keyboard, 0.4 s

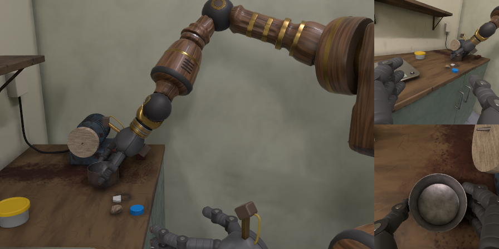R -229 417 961, -64 77 -5, -7 0 100, 83, tips 0 -50 145, 23 49 147, 0 51 147, -23 48 147. L -3 341 551, -74 -3 67, 67 0 74, 108, tips 0 64 145, 23 -62 146, 0 -62 146, -23 -62 146. Camera 1228, 0 28 96, 100 1 0

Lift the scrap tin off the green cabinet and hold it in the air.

R> x20 thumb 0 15 -2 index 0 -7 -1 middle 0 -8 0 ring 0 -7 -1 L> x1
